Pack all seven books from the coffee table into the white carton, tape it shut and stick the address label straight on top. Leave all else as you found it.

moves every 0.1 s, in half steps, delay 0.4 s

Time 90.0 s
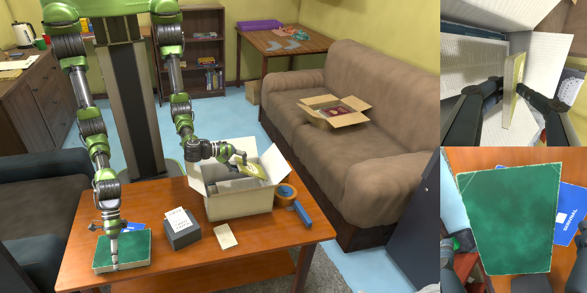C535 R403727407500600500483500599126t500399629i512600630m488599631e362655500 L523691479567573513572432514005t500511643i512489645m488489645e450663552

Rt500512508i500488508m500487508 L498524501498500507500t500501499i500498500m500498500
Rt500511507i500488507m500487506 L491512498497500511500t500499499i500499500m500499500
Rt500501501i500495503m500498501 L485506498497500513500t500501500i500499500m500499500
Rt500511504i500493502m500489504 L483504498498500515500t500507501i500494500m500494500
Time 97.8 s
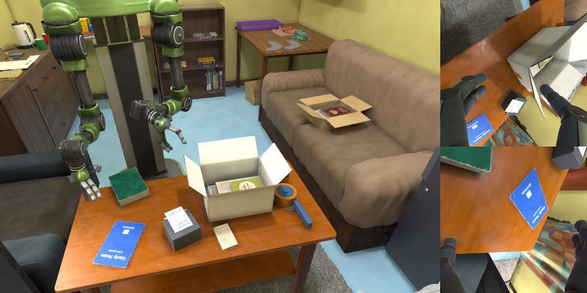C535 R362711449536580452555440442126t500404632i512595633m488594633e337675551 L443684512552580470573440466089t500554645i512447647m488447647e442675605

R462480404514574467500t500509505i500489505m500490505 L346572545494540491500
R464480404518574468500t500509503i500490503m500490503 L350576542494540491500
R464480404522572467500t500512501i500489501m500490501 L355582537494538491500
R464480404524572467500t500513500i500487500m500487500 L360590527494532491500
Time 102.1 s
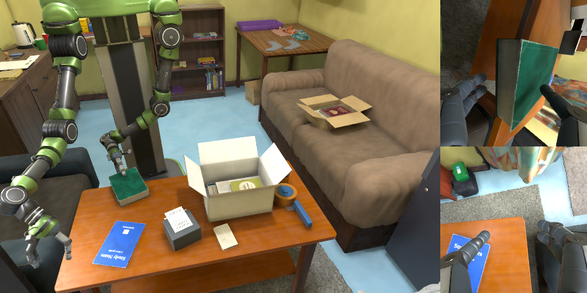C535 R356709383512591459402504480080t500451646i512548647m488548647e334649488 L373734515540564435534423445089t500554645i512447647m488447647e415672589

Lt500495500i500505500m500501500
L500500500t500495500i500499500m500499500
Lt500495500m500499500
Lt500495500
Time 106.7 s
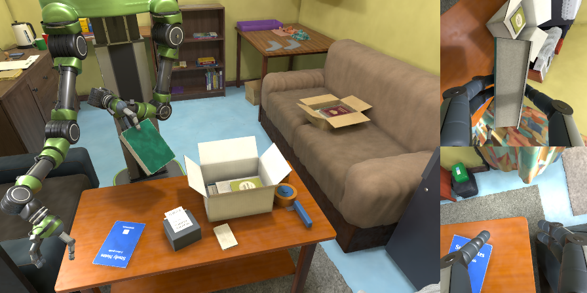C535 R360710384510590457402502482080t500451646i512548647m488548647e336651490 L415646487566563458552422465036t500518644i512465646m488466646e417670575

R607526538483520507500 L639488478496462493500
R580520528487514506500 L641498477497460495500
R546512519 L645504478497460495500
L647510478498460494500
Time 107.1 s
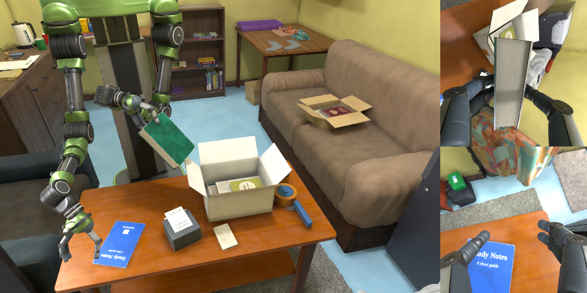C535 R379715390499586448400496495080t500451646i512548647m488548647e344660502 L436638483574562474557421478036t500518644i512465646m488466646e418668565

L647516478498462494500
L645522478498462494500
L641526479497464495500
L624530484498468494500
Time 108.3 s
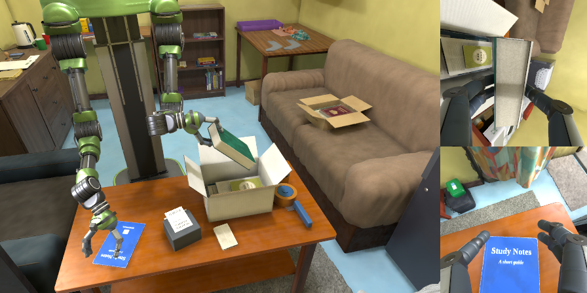C535 R391718394492582443400493503080t500451646i512548647m488548647e351663509 L496646474580558516557419511036t500518644i512465646m488466646e439659545

R500508500 L501504504
R499520498500502500500 L507514504499498498500
R500538494 L522536506498498501500
R503558487 L537562509497500505500
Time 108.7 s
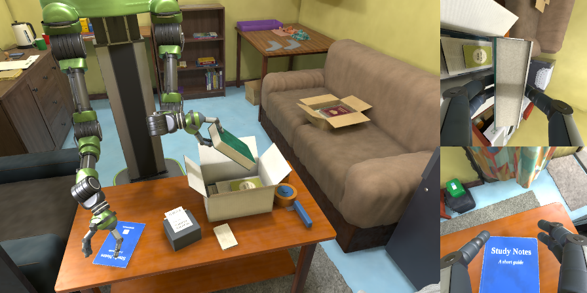C535 R391718394492582443400493503080t500451646i512548647m488548647e351663509 L496646474580558516557419511036t500518644i512465646m488466646e439659545

R502570483499502498500 L551588513498500509500
R500570484 L562604515499500511500
R498558484 L562606515499500511500
R499544488 L554602515498500509500
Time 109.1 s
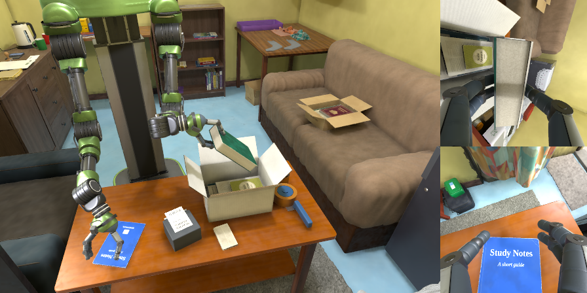C535 R391722394492582443400493504080t500451646i512548647m488548647e351662508 L498650475579559516558419512036t500518644i512465646m488466646e439660545

R499530498 L539588513
R499516513 L523574508
R500512537502500501500 L512558505
R504510561504498501500 L504542501
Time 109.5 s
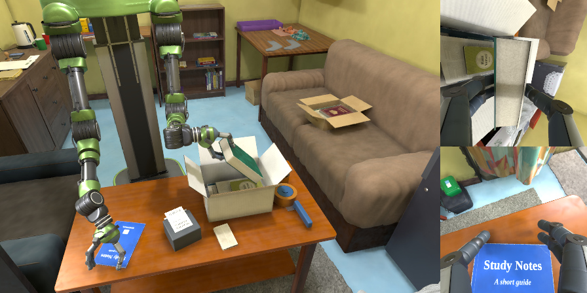C535 R392734390492582443400493505080t500451646i512548647m488548647e353658501 L509668477575565515563424513036t500518644i512465646m488466646e443662550

R505510581506496500500 L502538499498502507500t500488496i500511498m500512498
R507510595506494500500 L498540501496500518500t500499500i500501500m500501500
R509510603506492500500m500499500 L494542502494500524500t500501500i500499500m500499500
R513512610508490500500 L492538500495500522500t500503500i500498500m500498500
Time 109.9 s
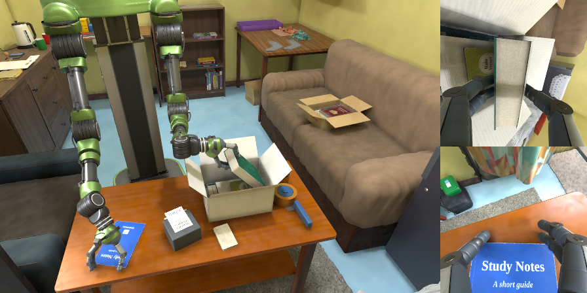C535 R392735392492582443400493505080t500451646i512548647m488548647e353657500 L513680478573566515565425513036t500518644i512465646m488466646e445663552

R514512614509486502500 L491530498495500520500t500502500i500500499m500501500
R514512616509484502500 L489524499496500518500t500502500i500499500m500500499
R517512618509482502500 L489526499498500515500t500514501i500493500m500493500
R517512620511478501500 L487530499499500511500t500519501i500490500m500490500
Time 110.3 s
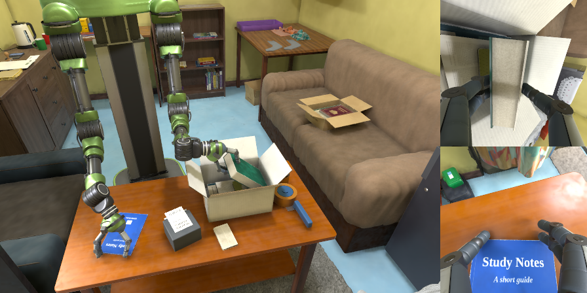C535 R393735407494583444400494501080t500451646i512548647m488549646e350666514 L512687478567573513572432515039t500519644i512463646m488463646e446663552

R517512620511474501500 L487538499t500517501i500491500m500491500
R517512618511472501500m500498501 L485546498i500495500m500495500
R517512618509470504500 L489548499499500504500t500507500i500495500m500495500
R517512618509466504500 L496546499498500507500
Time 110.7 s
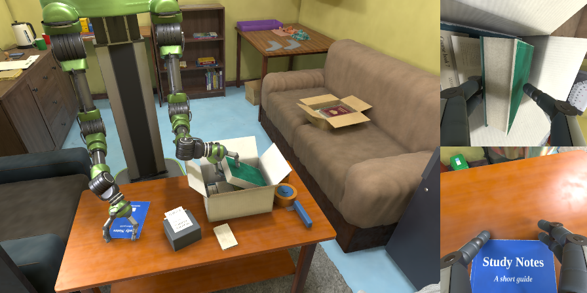C535 R397735425499585447400494492080t500451646i512548647m488549646e346672529 L511692477560579512578439516055t500528645i512456646m488456646e446663553

R515512618509464504500t500499499m500496500 L502538501497500511500t500508500i500493500m500494500
R511512619509460504500 L509534502495500514500t500506500
R509512620509458504500m500496500 L511532503496500516500t500508500i500493500m500493500
R507512618509458504500t500498500 L513530503496500516500i500495500
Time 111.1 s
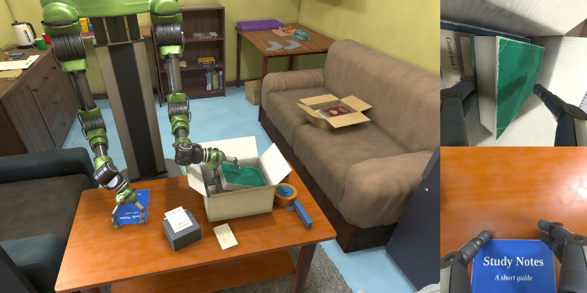C535 R400735443507587451403494476080t500452646i512548647m488550647e342674542 L509700477558581512579441516080t500542645i512446646m488446646e446663552

R503512607509460504500m500496500 L514530505496500518500t500508500i500493500m500493500
R500512587507468504500t500498501 L516530504496500518500
R497512561505478503500 L502528501497502519500
L484522496495502522500i500502501m500502501
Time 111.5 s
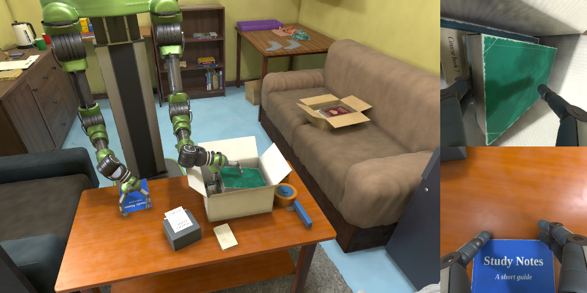C535 R403735462516589457411494455080t500452645i512548647m488549646e337675552 L510706477552585510583447517097t500551645i512436646m488436646e447663552

Rt500497501m500497501 L474510495495500522500i500505501m500505501
R497512511503496503500 L479496497i500508501m500508501
L489474499i500509501m500509501
L496452501i500509500m500509500
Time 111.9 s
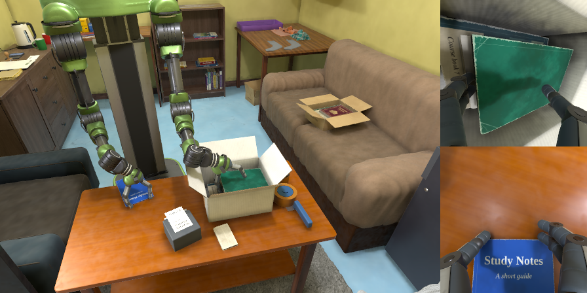C535 R404735475522590462420495441079t500452645i512548647m488548646e333675558 L511711477543590509588456518110t500557646i512430646m488430646e449663553

Rt500496500m500496500 L495434503500502500500t500492500
L487420507499506498500t500488500i500512500m500512500
L473408515501514496500t500488500i500512500m500512500
L453396525500522492500t500488500i500512500m500512500
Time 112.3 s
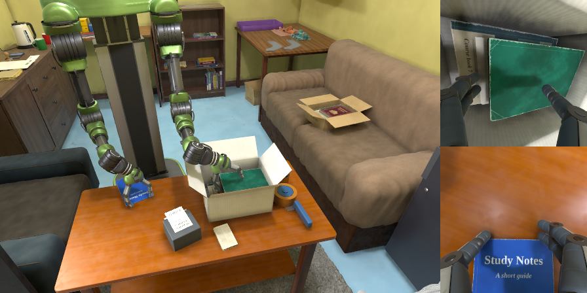C535 R404735475523590463421495439079t500452646i512548647m488548647e333675559 L508709477536593507591464519101t500557646i512439647m488439647e449663553

L439388535501530487500t500488500i500512500m500512500
L432382539500534485500t500488500i500512500m500512500
L434388538501532487500t500495500i500512500m500512500
Rt500496499 L441398534501530487500t500495500i500510500m500510500
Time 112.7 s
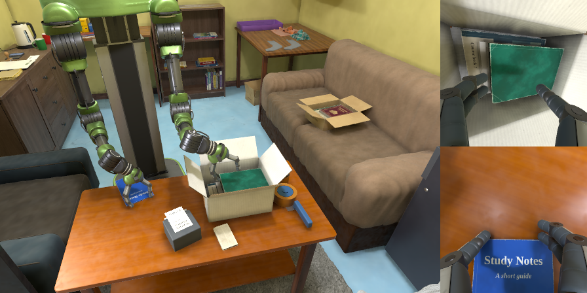C535 R404735475523590463421495439079t500452646i512548647m488548647e333675559 L505695478537593505592462514076t500545646i512452647m488452647e448664555

L455426526502522491500t500492498i500505499m500505499
L473458515t500497500i500503500m500502500
Lt500493498i500506499m500506499
Lt500486496i500513498m500513498
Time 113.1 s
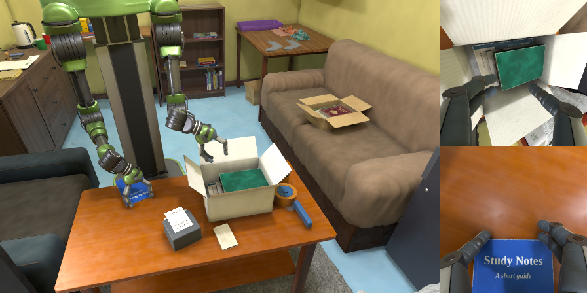C535 R404735475523590463421495439079t500451646i512548647m488548646e333675559 L494675484544590497590456497051t500534646i512465647m488466647e443669563

Lt500502501i500500501m500501501
Rt500498501 Li500496501m500496501
hold
hold
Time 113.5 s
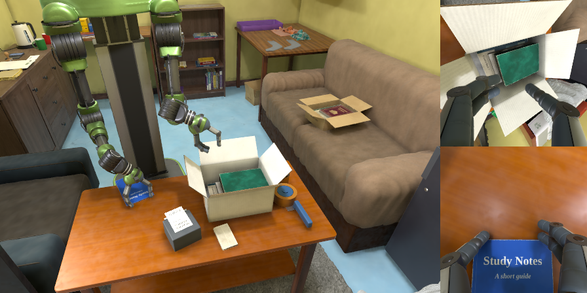C535 R404735475522590463421495439081t500450645i512548647m488548646e333675559 L490668486547588494588453490037t500526644i512472646m488472646e441670566

R497500505 L489504520499504498500
R496484499t500495500i500503500m500500501 L473508540499508496500t500501500
R487464481505504503500t500494500 L442524561497514495500
R472446456507508504500t500498500m500503500 L412538573494520493500
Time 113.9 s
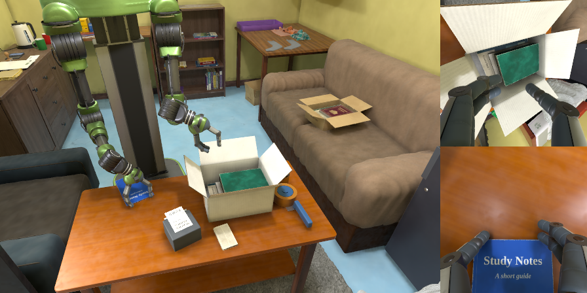C535 R404735476523590463421495439080t500450645i512548647m488548646e333675559 L490668486547588494588453490041t500529646i512471647m488471646e440670566

R449442426514514507500t500501500m500503500 L388554577494524491500
R431446404519518507500t500502500 L375562576493526489500
R419450391523520508500 L370568572495528489500
R416452386523522508500t500501500 L366572564495528489500
